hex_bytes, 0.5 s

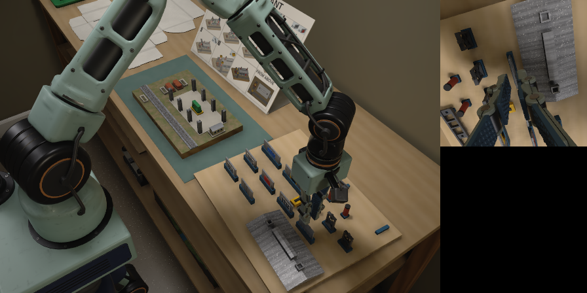R 177 774 524, 0 100 0, -88 0 -48, 12. Base. Camera 871, -2 73 68, 100 2 0

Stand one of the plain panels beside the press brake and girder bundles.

7EC801943800800800E8C800800800
